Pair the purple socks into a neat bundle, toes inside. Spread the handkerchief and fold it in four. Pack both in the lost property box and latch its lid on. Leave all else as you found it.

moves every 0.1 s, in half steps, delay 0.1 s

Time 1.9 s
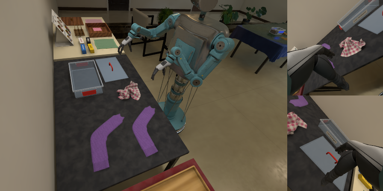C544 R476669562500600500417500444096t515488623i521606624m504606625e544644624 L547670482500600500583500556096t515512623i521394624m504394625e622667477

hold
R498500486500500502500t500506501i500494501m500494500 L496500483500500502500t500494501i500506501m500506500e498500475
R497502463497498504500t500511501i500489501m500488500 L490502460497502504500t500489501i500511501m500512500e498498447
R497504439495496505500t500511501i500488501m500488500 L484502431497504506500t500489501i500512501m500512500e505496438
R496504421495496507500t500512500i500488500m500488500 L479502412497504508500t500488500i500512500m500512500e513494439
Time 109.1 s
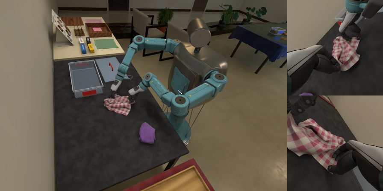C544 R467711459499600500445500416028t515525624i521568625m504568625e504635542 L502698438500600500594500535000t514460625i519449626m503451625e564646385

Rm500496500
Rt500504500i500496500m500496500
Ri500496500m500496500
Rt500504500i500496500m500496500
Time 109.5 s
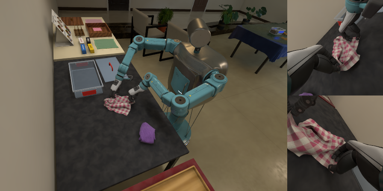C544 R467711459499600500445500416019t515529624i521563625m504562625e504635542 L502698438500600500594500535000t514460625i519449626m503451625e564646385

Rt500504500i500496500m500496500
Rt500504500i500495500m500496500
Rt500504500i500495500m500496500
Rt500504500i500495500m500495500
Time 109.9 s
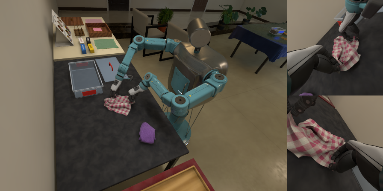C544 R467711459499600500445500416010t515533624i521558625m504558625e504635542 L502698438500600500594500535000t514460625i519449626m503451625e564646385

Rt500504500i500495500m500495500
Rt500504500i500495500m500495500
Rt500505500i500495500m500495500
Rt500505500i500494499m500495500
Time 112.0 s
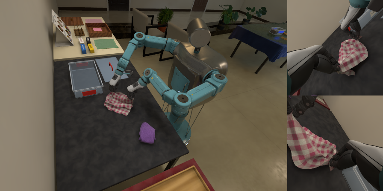C544 R464694457498600499439497421000t514540624i521546624m505550626e504627543 L497683432498600499593503535000t514460625i519449625m503451625e565637381

R472426482495520505500e502460484 L460442442497498506500
R471426480495520505500e503464480 L456440439499498508500
R468426481495520505500e503468478 L454440439497498508500
R469426479495520505500e504470474 L456440439497498508500
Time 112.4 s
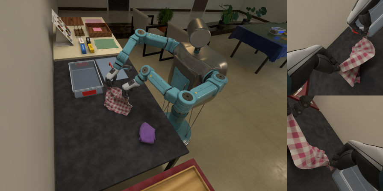C544 R457676453493600496428492431000t514540624i521546624m505550626e505619539 L487669418493600497593508537000t514460625i519449625m503451625e567630378

R468430481495520505500e504472472 L458442441497500508500
R471432480495520505500e507468469 L458446441497500508500
R473434480495518505500e507470467 L458448441497498506500
R472440482497518506500 L460452444497498506500
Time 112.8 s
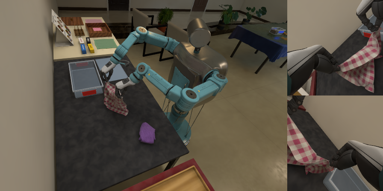C544 R450662449489599494419487443000t515540624i521546624m505550626e506613532 L478657405489599495592513537000t514460625i519449625m503451625e568625378

R472444484497518506500 L461454448497498508500
R474446484497518506500 L461458448497498508500
R476448482495516505500 L463458448
R476452482495516505500 L467460453497498506500
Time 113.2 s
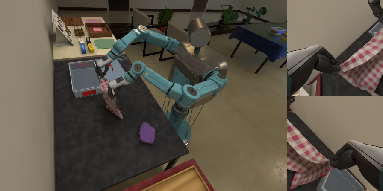C544 R445651445485599493413484453000t515540624i521546624m505550626e508609525 L471649395485599493591517538000t514460625i519449625m503451625e566621381

R480460487497514504500 L471468461497498506500
R483468489497510504500 L476474468
R491480495 L487486482499500504500
R496492499500502502500
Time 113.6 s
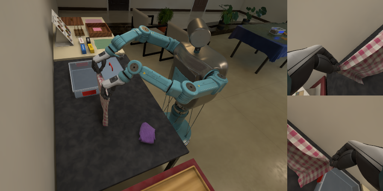C544 R441644443482598492410481461000t515540624i521546624m505550626e509607519 L465642387482598492590519539000t514460625i519449625m503451625e564619384

hold
hold
hold
hold
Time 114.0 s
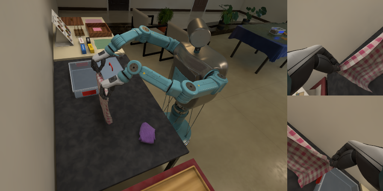C544 R441643443482598492410480461000t515540624i521546624m505550626e509607519 L465642387481598492590520539000t514460625i519449625m503451625e565619383

hold
hold
hold
hold
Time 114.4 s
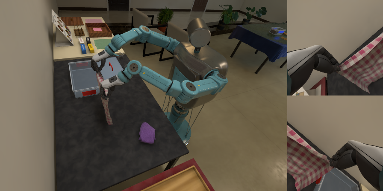C544 R441643443482598492410480461000t515540624i521546624m505550626e509607519 L465642387481598492590520539000t514460625i519449625m503451625e565619383

hold
hold
hold
hold
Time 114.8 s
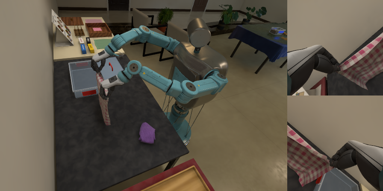C544 R441643443482598492410480461000t515540624i521546624m505550626e509607519 L465642387481598492590520539000t514460625i519449625m503451625e565619383

hold
hold
hold
hold
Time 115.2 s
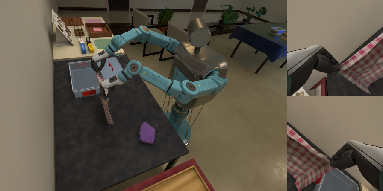C544 R441643443482598492410480461000t515540624i521546624m505550626e509607519 L465642387481598492590520539000t514460625i519449625m503451625e565619383

hold
hold
hold
hold
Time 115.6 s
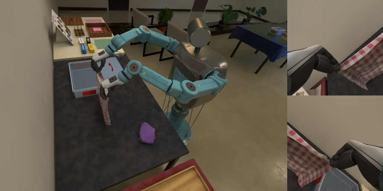C544 R441643443482598492410480461000t515540624i521546624m505550626e509607519 L465642387481598492590520539000t514460625i519449625m503451625e565619383

hold
hold
hold
hold
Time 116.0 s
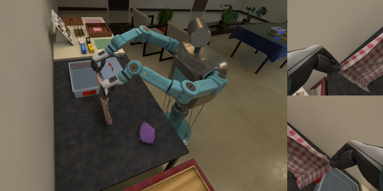C544 R441643443482598492410480461000t515540624i521546624m505550626e509607519 L465642387481598492590520539000t514460625i519449625m503451625e565619383

hold
hold
hold
hold
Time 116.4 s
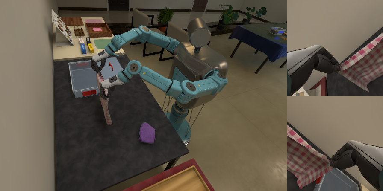C544 R441643443482598492410480461000t515540624i521546624m505550626e509607519 L465642387481598492590520539000t514460625i519449625m503451625e565619383

hold
hold
R510508503 L510508503
R519516507 L519516507
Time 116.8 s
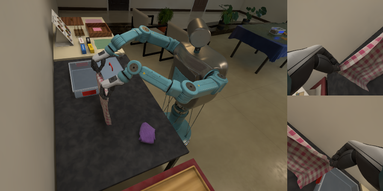C544 R442644443482598492410480461000t515540624i521546624m505550626e509607520 L465643387481598492590520539000t514460625i519449625m503451625e565620383

R527522510 L527524510
R533526511 L532528515500500498500
R538530514e499490534 L540532518e521510469
R544528519 L544530519
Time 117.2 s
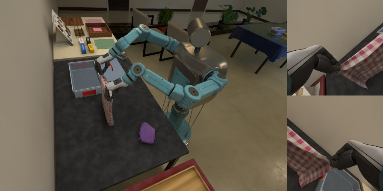C544 R450650446481598492410480461000t515540624i521546624m505550626e508606527 L473650391482598492590520539000t514460625i519449625m503451625e569623376

R549526521 L550526519
R553524522 L553524524
R555522522 L555522524
R557522523 L557522525
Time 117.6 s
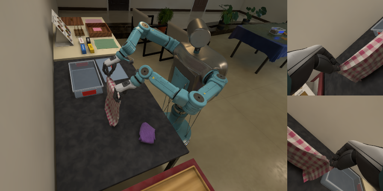C544 R461655451481598492410480462000t515540624i521546624m505550626e508605535 L485655395482598492590520539000t514460625i519449625m503451625e575626369

R559526525e503494533 L559526525e526508477
R559532525e502494529 L559532525e526508477
R557536525 L557538525
R555542524 L557544523
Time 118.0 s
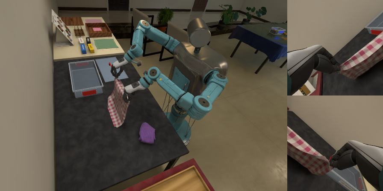C544 R472661455481598492410480462000t515540624i521546624m505550626e509605541 L496661400482598492590520539000t514460625i519449625m503451625e581628365

R555544524 L555544522
R557546523 L555546524
R553550522 L553548524
R551552522e495514503 L551552522
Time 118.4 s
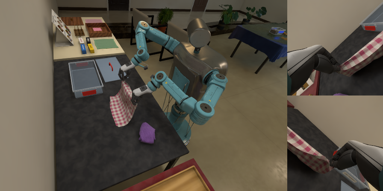C544 R485672461482598492410480462000t515540624i521546624m505550626e508609545 L509672406482598492590520539000t514460625i519449625m503451625e585634362

R550554519 L550554519
R548554519 L548556519e511522496
R546558519 L546556519
R545558521 L545556521
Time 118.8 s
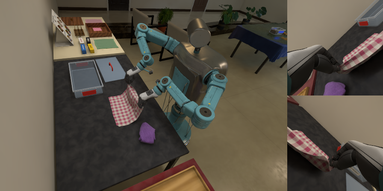C544 R494682465482598492410480462000t515540624i521546624m505550626e506614545 L518682410482598492590520539000t514460625i519449625m503451625e588639360

R546556519 L544556519
R542554516e492532489 L542556518
R540554516e494534483 L540554516
R538552516e494536485 L538552516
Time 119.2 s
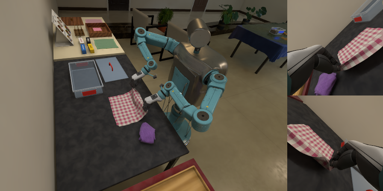C544 R503694469482598492410480461000t515540624i521546624m505550626e505622542 L527694414482598492590520539000t514460625i519449625m503451625e590647361

R536550515e494536489 L536550515
R532548515e496538485 L532548515
R529542512e498536488 L527542512
R525538510e498530488 L525536510
